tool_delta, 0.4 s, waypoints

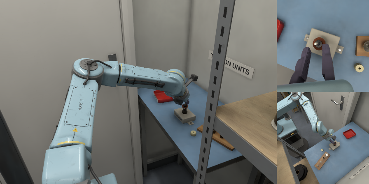R 195 505 796, 40 78 48, 76 1 -65, 24. Camera 609, -2 49 87, 100 5 0

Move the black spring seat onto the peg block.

R499498525
